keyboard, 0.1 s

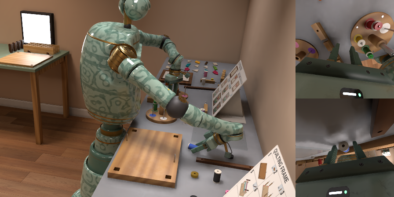R 276 761 1282, -66 66 37, -49 0 -87, 50. L 188 668 1738, -1 100 1, -72 0 -69, 33. Base. Camera 778, 2 38 93, 100 -6 0

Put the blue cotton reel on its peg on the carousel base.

-
